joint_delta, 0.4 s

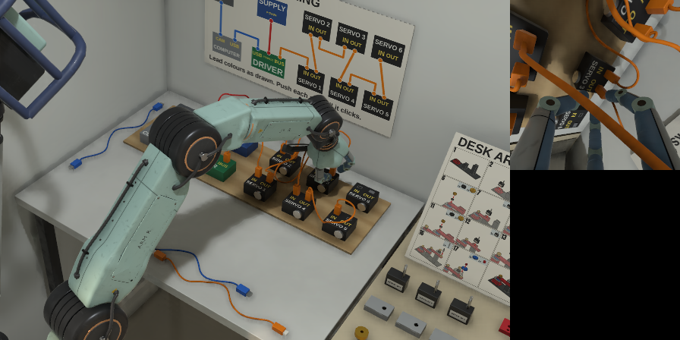R joints 17 21 76 19 44 -26, 656 -145 79, 48 3 -88, 88 -1 48, 26, tips 0 -19 147, 20 15 148, -17 10 147. Torso joints 56. Base. Camera -564 -673 1152, 66 40 -64, 56 -83 5

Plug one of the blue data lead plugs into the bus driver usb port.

R515626215409808571496t500500500i496494499m500500500 B500500500
